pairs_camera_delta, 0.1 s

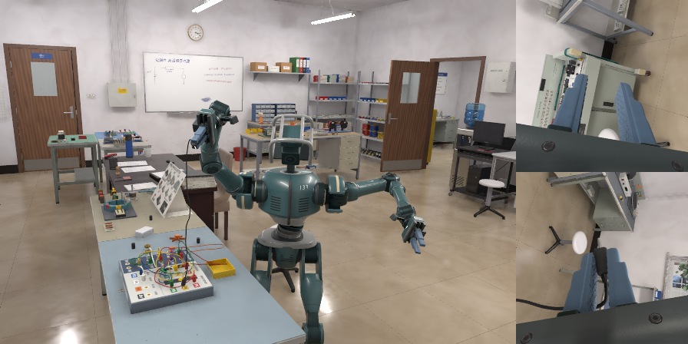R -194 -92 1201, -28 59 -75, -2 -79 -61, 12. L 626 291 1489, -7 56 -83, -20 80 56, 30. Base. Camera 846, 2 -97 -23

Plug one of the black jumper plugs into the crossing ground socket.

R: position x=+23 y=+8 z=+11 rotation rx=+0.1 ry=-2.4 rz=+1.6 grip=-12 | L: position x=+0 y=+0 z=+0 | base forward=+0 left=+0 turn_left=+0.0
